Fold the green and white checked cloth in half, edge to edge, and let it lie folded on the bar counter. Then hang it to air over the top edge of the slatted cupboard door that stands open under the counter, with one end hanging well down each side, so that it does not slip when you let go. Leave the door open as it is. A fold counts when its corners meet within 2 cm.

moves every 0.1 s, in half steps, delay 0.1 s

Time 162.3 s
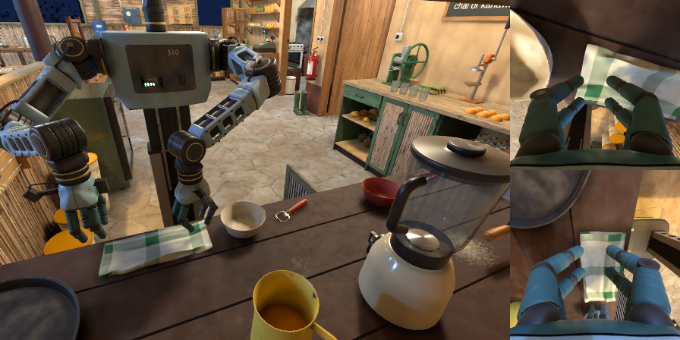C530 R412603358500600499462501593030t519477631i519523631m481523631r481477631e350563401 L464618383500600500418500443030t519523631i519477631m481477631r481523631e509533438

R495482503e492480491 L498494505498532501500
R497488504 L500496504
L500498504500510500500
hold
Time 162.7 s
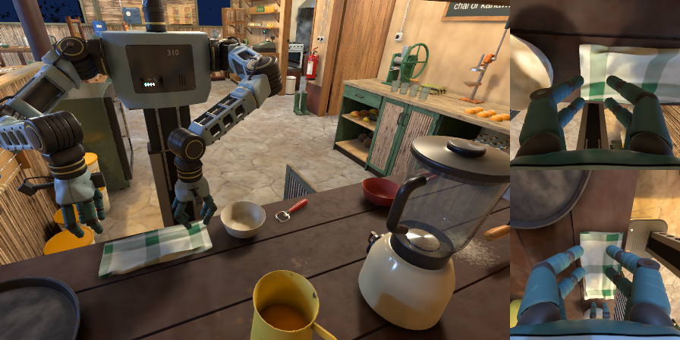C530 R411600359500600499462501593030t519477631i519523631m481523631r481477631e348559400 L464617384500600500408500461030t519523631i519477631m481477631r481523631e509532439

hold
hold
L501520502t500503500i500497500m500497500r500504500
L501542502
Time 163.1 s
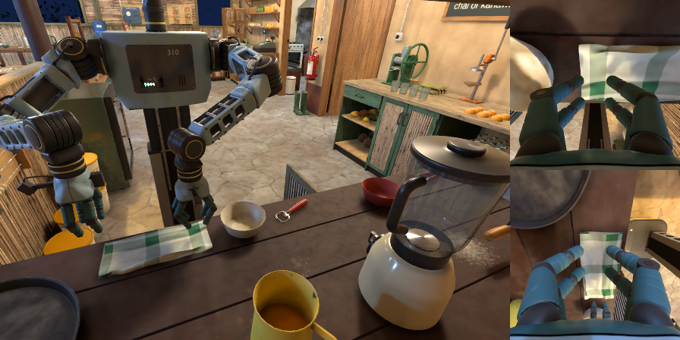C530 R411600359500600499462500593030t519477631i519523631m481523631r481477631e348559400 L464617384500600500407500462031t519524631i519477631m481476631r481523631e509533439

L501562502500502500500t500503500i500497500
L501568502
L501558502
L500544504
